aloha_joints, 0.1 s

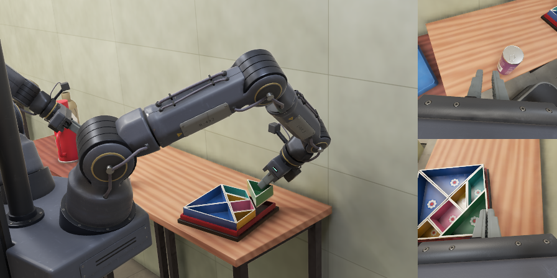R joints 36 58 17 72 7 61 61, 534 -264 752, 0 68 -74, 100 0 0, 2. L joints 79 29 46 121 26 21 71, 421 319 838, 54 -45 -71, -64 -77 0, 16. Torso joints 453. Camera -597 -1005 1375, 73 59 -34, 61 -79 -7
[1.381, 0.499, 0.809, 2.106, 0.450, 0.369, 1.242, 0.15, 0.623, 1.006, 0.302, 1.260, 0.117, 1.070, 1.070, 0.02, 0.453]

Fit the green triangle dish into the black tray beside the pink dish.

[1.382, 0.499, 0.809, 2.106, 0.451, 0.369, 1.242, 0.15, 0.628, 1.027, 0.298, 1.256, 0.116, 1.056, 1.058, 0.00, 0.453]
